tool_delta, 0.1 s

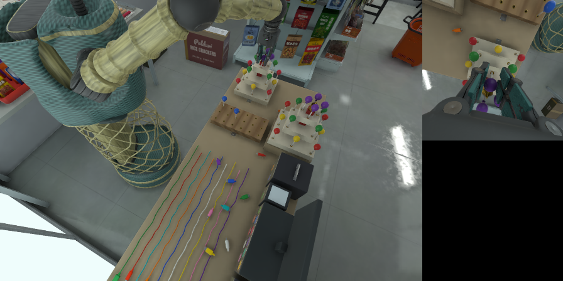R 270 640 854, 3 100 2, -89 2 45, 25. Base. Camera 1704, 2 86 51, 100 -2 0

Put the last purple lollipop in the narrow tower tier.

R500500500500500500515 B500500500
